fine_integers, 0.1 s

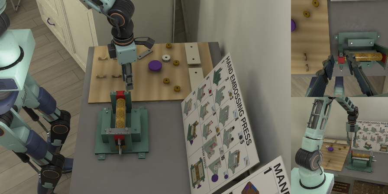R 497 -139 182, -1 0 -100, 24 -97 -1, 34. Base. Camera 575 -966 1046, -1 65 -76, 100 -2 -3
49745,-13896,18174,-31134,-3845,80,3436,0,0,0

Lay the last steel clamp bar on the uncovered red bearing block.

50698,-8596,17174,-30918,-4919,172,3437,0,22,-1
